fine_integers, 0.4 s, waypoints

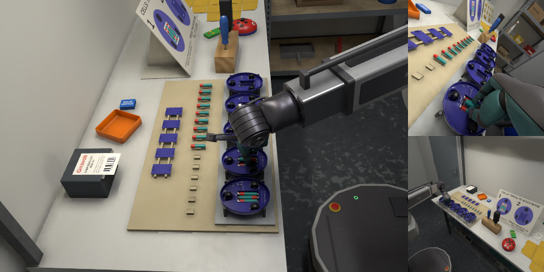R 558 132 57, 0 6 -100, -8 -99 -6, 0, tips 15 36 122, 17 60 122, 7 33 74, -8 29 68, -18 30 59. Base. Camera 546 790 778, 13 -71 -69, -99 -8 -10
55751,13173,5673,-30751,1204,-37,0,1490,3588,12214,1650,5955,12181,687,3325,7408,-818,2885,6755,-1802,3040,5940,0,0,0

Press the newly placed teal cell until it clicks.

55883,13987,6473,-30393,2615,-43,781,1486,2719,12167,1550,6759,12301,687,3525,8208,-784,2888,7227,-1668,3038,6462,-10,9,2
